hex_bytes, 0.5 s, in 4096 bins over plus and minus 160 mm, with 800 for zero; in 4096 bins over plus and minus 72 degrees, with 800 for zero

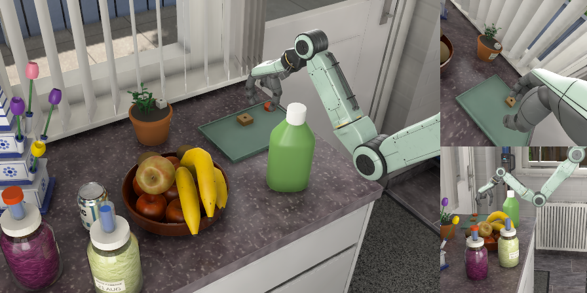R 145 844 1260, -1 100 0, -75 0 66, 46, tips 20 23 148, 31 89 150, 8 89 150, -13 48 80. Base. Camera 993, 1 63 78, 100 -2 0

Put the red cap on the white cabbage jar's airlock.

2FAA96A2380680487D98A800800800800800800800800800800800800800800800
